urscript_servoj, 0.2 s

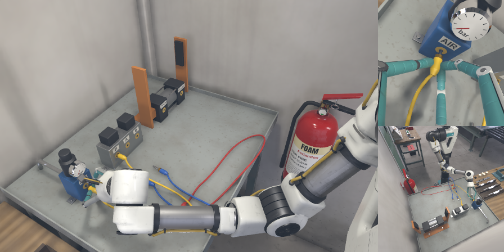R joints 21 -12 -35 80 -34 -71 132, 699 10 54, 73 -16 -66, -10 -99 12, 6, tips 0 -20 197, 3 2 199, -4 2 199. Torso joints 449. Base. Camera 162 332 763, 39 -65 -65, -87 -50 -2
servoj([0.3617, -0.2016, -0.6086, 1.4015, -0.5986, -1.2413, 2.2969])
rq_move(246)
set_thumb([0.000, -0.020, 0.197])
set_index([0.003, 0.002, 0.199])
set_middle([-0.004, 0.002, 0.199])
set_torso([0.449])
set_base([0.000, 0.000, 0.0000])

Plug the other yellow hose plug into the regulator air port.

servoj([0.3632, -0.2019, -0.6076, 1.4023, -0.5963, -1.2427, 2.2943])
rq_move(150)
set_thumb([0.000, 0.019, 0.180])
set_index([-0.048, -0.028, 0.161])
set_middle([0.046, -0.026, 0.162])
